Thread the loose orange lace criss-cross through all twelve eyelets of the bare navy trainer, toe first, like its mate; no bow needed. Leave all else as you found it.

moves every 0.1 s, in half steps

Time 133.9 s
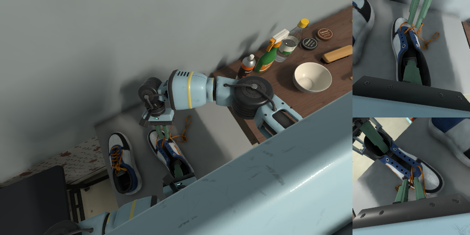C570 R469668286506582444401513507016e540613300 L480670259480572566596500528000e416618209

R500500500500500500490
hold
hold
hold
hold
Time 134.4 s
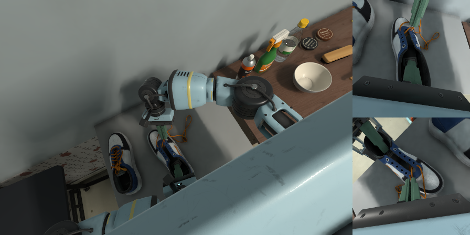C570 R469668286506582444401513507003e540613300 L480670259480572566596500528000e416618209

hold
hold
hold
hold
hold
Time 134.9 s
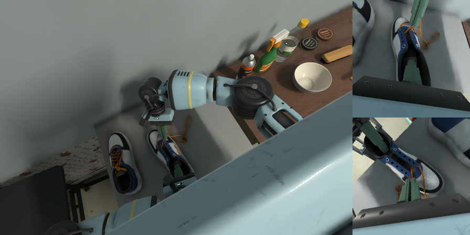C570 R469668286506582444401513507003e540613300 L480670259480572566596500528000e416618209

R497502505508488502500
R495502511513476505500
R491502509509470505500
R493502505503470504500
R495502497503480504500
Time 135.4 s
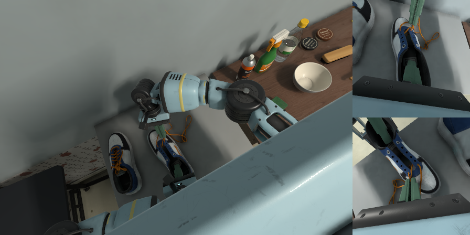C570 R467668288514586451401509488003e534611297 L480670259480572566596500528000e416618209

R499500493503490504500
R502500492
R502500492502498501500
R501500489
R502500492
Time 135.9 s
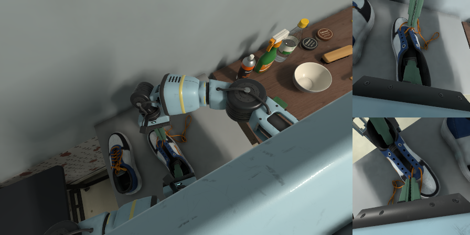C570 R467668285515587453402508483003e535611297 L480670259480572566596500528000e416618209

hold
hold
R500500500
hold
hold
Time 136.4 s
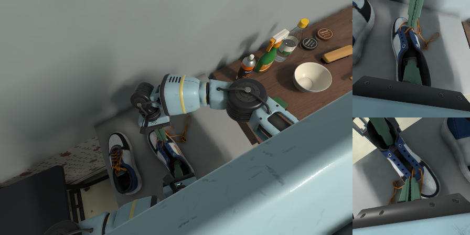C570 R468668285515587453402508484003e535611298 L480670259480572566596500528000e416618209

hold
hold
R499500506498500499500
R497500510496500498500
R496498512494500499500
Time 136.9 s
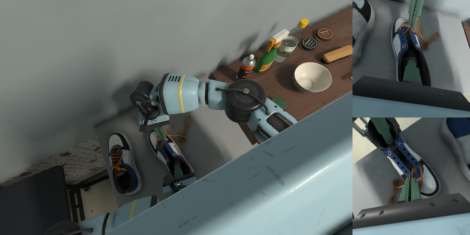C570 R467668287516586451402508483003e534611297 L480670259480572566596500528000e416618209

R496498512494502499500
R498500512494504499500
R498500512492504498500
R496498512492504498500
R497498510492504498500
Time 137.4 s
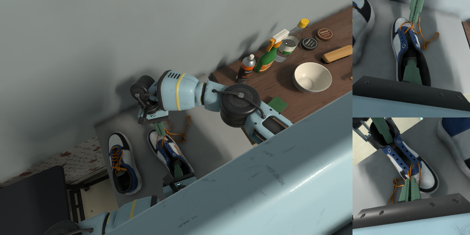C570 R466668289515582445401509486003e531612294 L480670259480572566596500528000e416618209

R499498506
hold
hold
hold
hold
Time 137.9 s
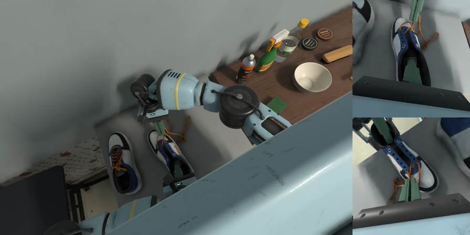C570 R466667290515581444401509487003e530612294 L480670259480572566596500528000e416618209

R494500504499488502500
R489500503500476504500
R488500498506472505500 L498500499
R490502497511474505500
R496502494507482504500
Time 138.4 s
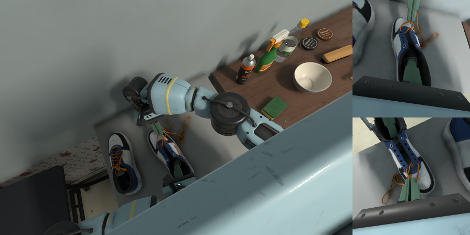C570 R464668290522584451406506467003e523611288 L480670259480572566596500528000e416618209

R503504490503492504500
R506504492
R506504492502500501500
R505502489
R505502491502500501500
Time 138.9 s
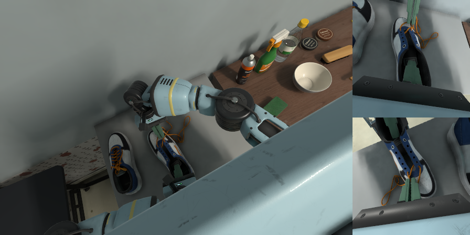C570 R466668287522585452406505466003e526611291 L480670259480572566596500528000e416618209

R503500495
hold
hold
hold
R496498507496504498500
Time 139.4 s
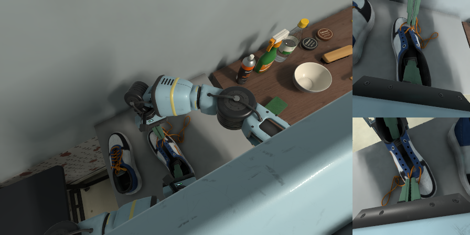C570 R466668287522585453406505466003e528611292 L480670259480572566596500528000e416618209

R495496513496510495500
R500498513496520495500
R504498509498526495500
R506500501502520496500
R504502493504508500500
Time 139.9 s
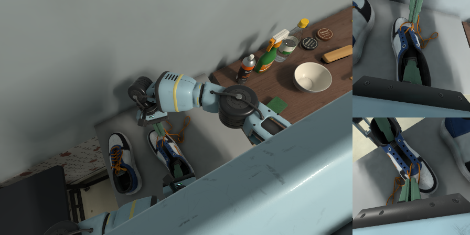C570 R466668289517584448402508481003e529612293 L480670259480572566596500528000e416618209

R503502490506502501500
R504502488506500501500e516490513
R505500489506500501500
R505500491
R501502494502500501500
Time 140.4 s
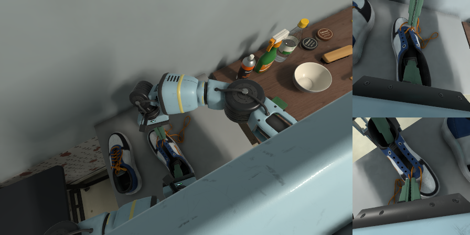C570 R467668286516586452402508482003e533610297 L480670259480572566596500528000e416618209

hold
R500500500
hold
hold
hold
R501500498
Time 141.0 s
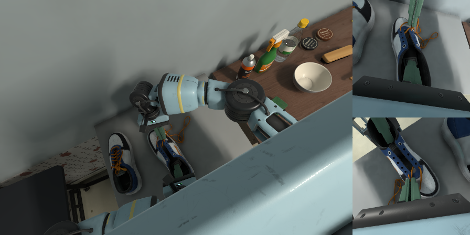C570 R467668286516587453402508482003e533610297 L480670259480572566596500528000e416618209

R502500496
R503500495
R501500494 L500498500
R500500496 L505484496
L508470488e503482511
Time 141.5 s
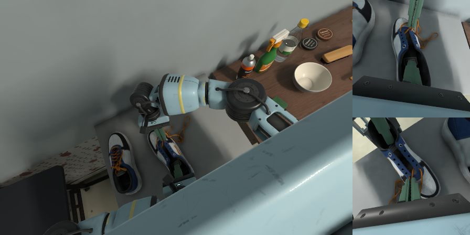C570 R467668285516587453402508482003e534610297 L481668258480572566596500529000e416618209

L514474482
L515490480
L513510484
L506526492
R500500500 L498530504
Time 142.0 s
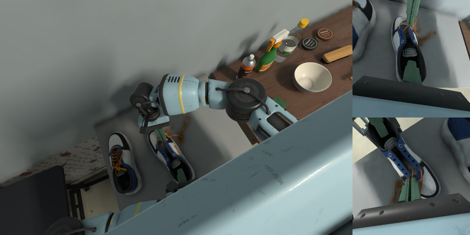C570 R467668285516587453402508482003e534610297 L484667254480572566596500528000e418619211

L492522512
L486514515
L485504517
L487486516
L493474510e493474501
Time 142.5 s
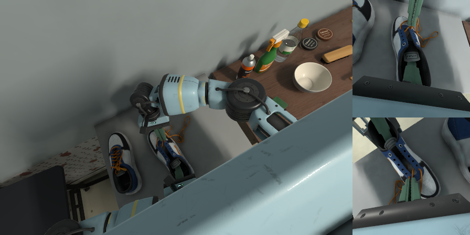C570 R467668285516587453402508482003e534610297 L481669258480572566596500529000e416618210

L497480505
L499492502
hold
hold
hold
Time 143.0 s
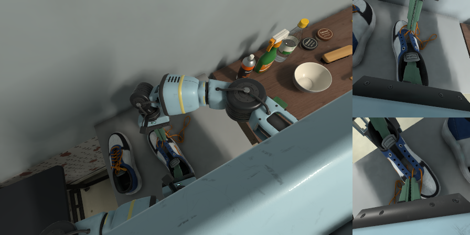C570 R467668285516587453402508482003e534610297 L480667259480572566596500528000e416616210

L501506498
R500500500500502500500 L502514496
R504502502501512498500 L505518496
R505502503504524497500 L505516496
R505502503505528496500
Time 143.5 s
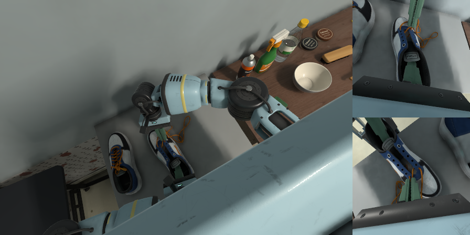C570 R468668285513587452401509491003e537610299 L481670258480572566596500529000e417618210

R503500499502526496500
R500500496502522496500
R500500491501516498500
hold
hold
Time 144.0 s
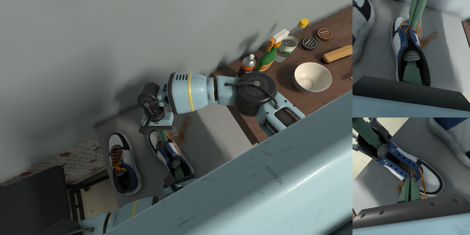C570 R468668284507588452401512508003e541610301 L481670258480572566596500528000e417618210

L499494502
L495488504
L495484504
L497484505
hold
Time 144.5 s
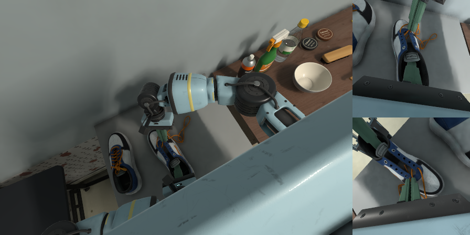C570 R468668284507588452401512508003e541610301 L480667259480572566596500528000e416616210

hold
hold
R500500500500500500510
hold
hold
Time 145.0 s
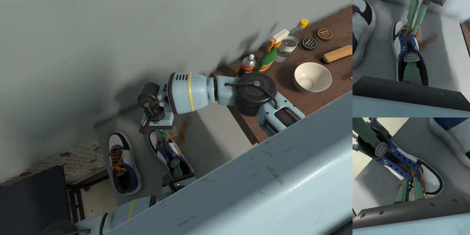C570 R468668284507588452401512508013e541610301 L480667259480572566596500528000e416616210

hold
R499494502500502500500
R496482503498506499500
R495478502494516499500
R496484498488526498500
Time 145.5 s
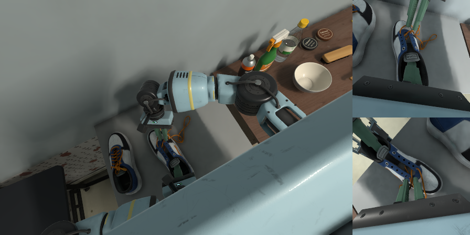C570 R468666284505587451401512511013e542610302 L480667259480572566596500528000e416616210

R499492493484534496500 L500500500
R498492490484536496500
R499494488484534496500
R498494486483534498500
R501494485483536498500
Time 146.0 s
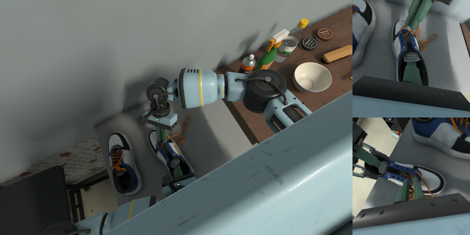C570 R467663282490579439411520541013e549613305 L480667259480572566596500528000e416616210

R501494485484536496500e541508512
R500494487484534496500e537506510
R501496485483534498500e540510509
R501498485483536498500
R501496485484536496500
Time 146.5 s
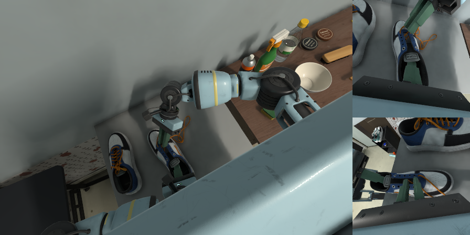C570 R468662278471570434429530564013e560616308 L480667259480572566596500528000e416616210

R498500486486530497500
R498506486489520499500
R497508487494512499500
hold
hold
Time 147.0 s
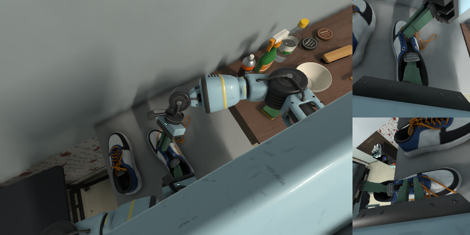C570 R467663275461565435442537572013e566618308 L480667259480572566596500528000e416616210

hold
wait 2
R499504497
R499508497500498500500
R498510499
R496508503
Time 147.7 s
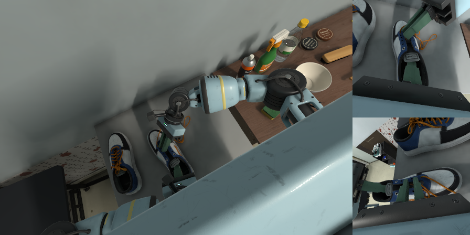C570 R467664274461565435441537572013e565619308 L480667259480572566596500528000e416616210

R495506504
R495504504
R499502502
R504498497
R505498496
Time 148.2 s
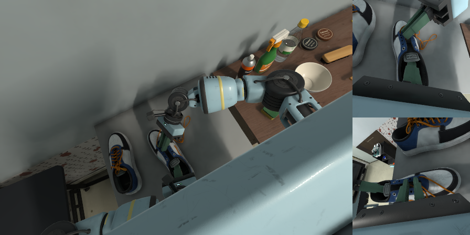C570 R467665275462565434441537571013e565619308 L480667259480572566596500528000e416616210

R502500496
R502504496
R502506496
R503510499
R501510498
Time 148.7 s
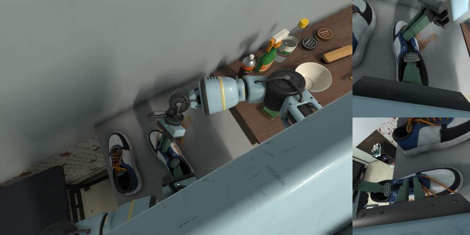C570 R467666274461565435441537572013e565619308 L480667259480572566596500528000e416616210

R500500500
hold
hold
hold
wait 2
R501502498
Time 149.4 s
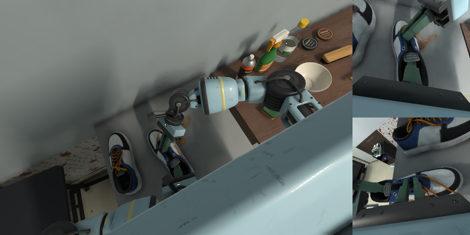C570 R467665274461565434441537572013e565619308 L480667259480572566596500528000e416616210

R502502496500500500496
hold
hold
hold
hold
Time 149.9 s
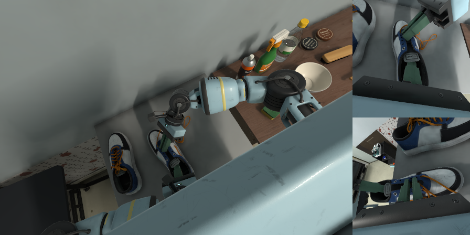C570 R467666274461565435441537572008e565619308 L480667259480572566596500528000e416616210

hold
R501502498498500499492
hold
R500502500500500500500
hold
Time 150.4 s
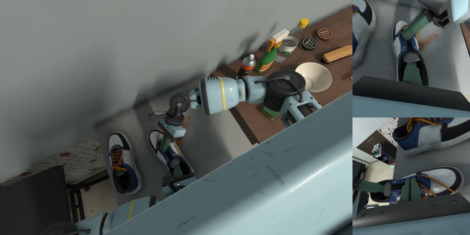C570 R467666274461565434441537571002e565620308 L480667259480572566596500528000e416616210

hold
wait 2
R502500501502498496500 L502512496
R501496503503496495500 L505522494
R500494504496502503500 L505518496
R503494504489506512500
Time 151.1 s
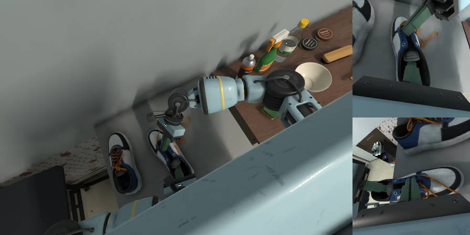C570 R468665274464566434440538571003e565619308 L481670258480572566596500528000e417618210

R503494504483510520500
R501492503481512524500 L502498496
R496492503481512524500 L508494488
R494492499483512520500 L512488481
R493492496 L510490485
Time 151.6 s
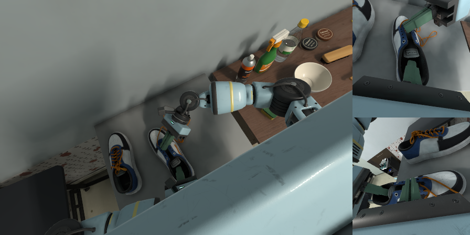C570 R467664275446547430440538571003e574629306 L482669256480572566596500528000e417619210

R491494495499500502500
R488492496505496496500
R492492498506496492500
R496494500505498494500
hold
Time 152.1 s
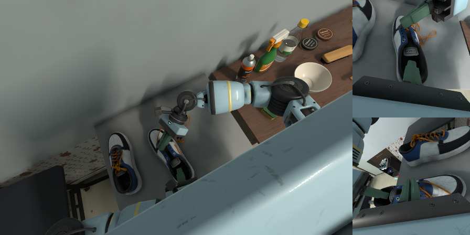C570 R465662274447548430441538571003e571627306 L483668255480572566596500528000e418619211

hold
hold
R495494502506500514500 L499480502
R492492503510498528500 L496456507500500500516
R492492503512498533500 L489436521500502500500e488450501
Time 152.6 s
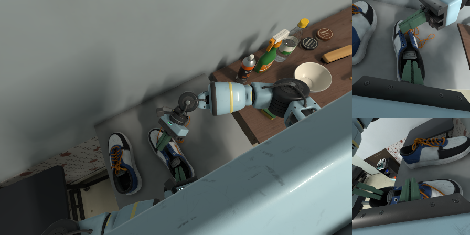C570 R464661274441544432436526572003e573628306 L482662256480572566596500528010e417617211

R494492504514500534500 L482430536497506501500e480438494
R494490504514500534500 L484444530493518501500e472442481
R497492501512498533500 L489466512488530501500
R499492497510494532500 L491476500486534502500
R503492495509490531500 L490480493486536502500
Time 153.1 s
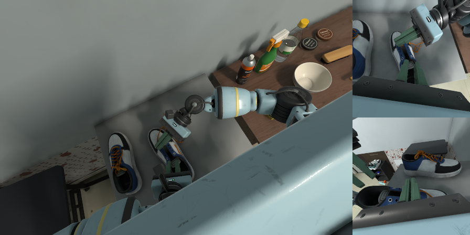C570 R463658274431532435430497572003e578636303 L479650261493578562600503507016e410603205

R506492492507484530500 L490482488486536502500
R510492489506482532500 L489484481486536502500
R513492489504482531500 L490486475486536502500e474468455
R514494487503480529500 L491490473487536503500e477470457
R513494489502476526500 L490492475486536502500
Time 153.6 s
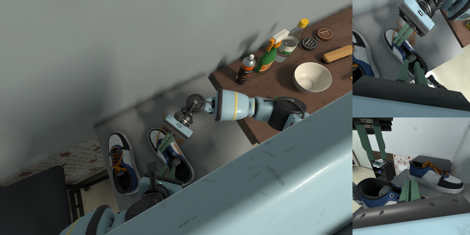C570 R466656272437516424423473558003e577644298 L476647255511586550596504473016e402595193

R511494488501474525500 L490494479485534503500
R513492489501474525500 L491496486485534503500
R514492487501474525500 L492498489486536502500
R516492486501474525500 L493500492492536498500
R518492482501474525500 L493500492497536496500
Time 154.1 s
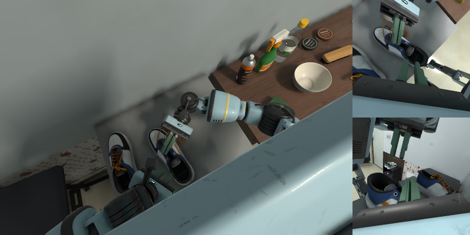C570 R470654269454503411420454539003e570648295 L474646252524591535583500444016e400593187

R524490476502476526500 L492500494500538496500e489506474
R527488469506480528500 L492498494503538495500e490506475
R536484456507482530500 L492498494505536494500e488512471
R545480444507480530500e521508498 L494500495506538492500e491518478
R552474434509480530500 L494500495506538492500
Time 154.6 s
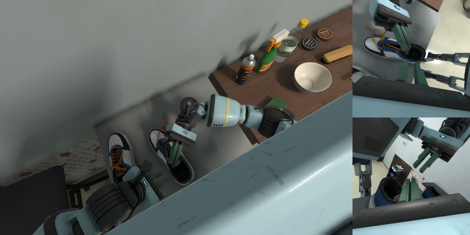C570 R480650257471498404430432522003e570650293 L472646250540588526558498419016e397596180

R553474433509482527500 L492500494504538493500
R535484455504490518500 L492498494504536493500
L494498495504536493500
L496500495505538494500
L496500495506538492500
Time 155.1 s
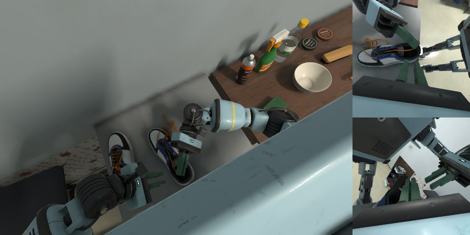C570 R486647250478498403437424516003e575652292 L471646248553584513527498404016e396601178

L497500496506538492500
L499500497505536491500
L500498500508532488500
L502498501514528482500e500520496
L504498502518524478500
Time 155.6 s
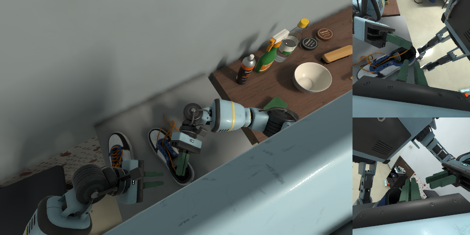C570 R486647250478498403437424516003e575652292 L471645248565576503498506400016e397606179

L503498504519522476500
L503500504517522475500
R502500501 L504500505518522473500
L504502505518522473500
L504502505519520476500
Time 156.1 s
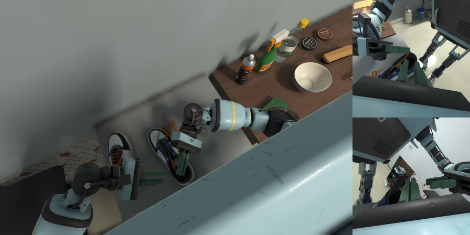C570 R486647250478499403437424516003e575652292 L472645249580560500482523404016e398616178

L504502506519520476500
L504502506520522474500
L504504506518522473500
L504504506517522475500
L505504507517522475500
